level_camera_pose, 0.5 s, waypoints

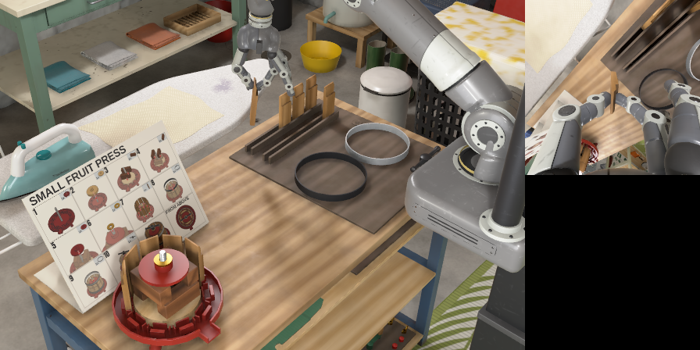R -23 988 1707, -8 100 -1, 100 8 3, 2, tips 0 -13 175, 30 94 176, 0 13 178, -30 98 175. Base. Camera 1266, 0 61 79, 100 0 0
R494747677492600499600508503002t500500500i500500500m500500500r500500500 B500500500

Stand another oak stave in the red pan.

R482743644499600493569506572000t500512495m500482491
